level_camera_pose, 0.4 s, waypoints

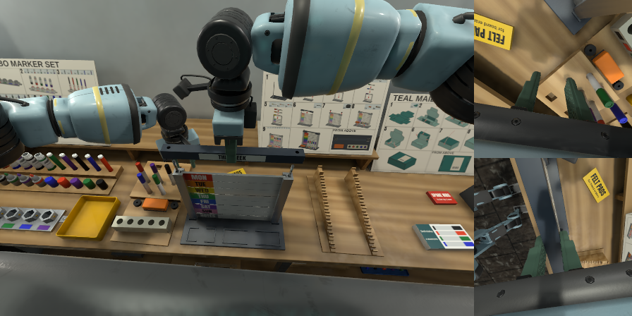R -11 299 286, 0 100 -1, 5 1 100, 21. L -166 486 402, 0 100 0, -88 0 -48, 37. Base. Head 4 48. Camera 627, 0 74 67, 100 0 0
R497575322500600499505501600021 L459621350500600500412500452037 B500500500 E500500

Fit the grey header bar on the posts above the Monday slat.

R497578322500600500505500600000
